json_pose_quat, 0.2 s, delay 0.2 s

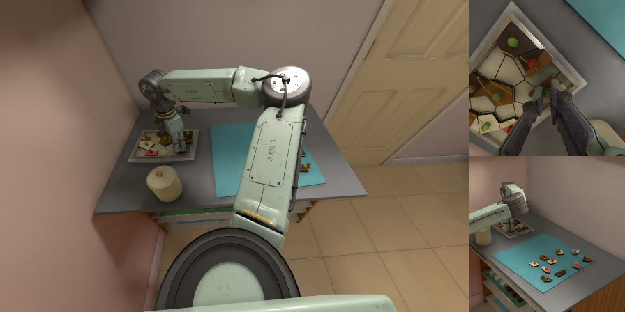R 707 185 53, 0 0 -100, -74 -67 0, 11. Base. Camera 232 -5 541, 63 -4 -77, -7 -100 0
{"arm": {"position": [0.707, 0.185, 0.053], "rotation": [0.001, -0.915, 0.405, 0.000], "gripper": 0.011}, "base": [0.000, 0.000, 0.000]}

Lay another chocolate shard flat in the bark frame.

{"arm": {"position": [0.707, 0.185, 0.043], "gripper": 0.009}}
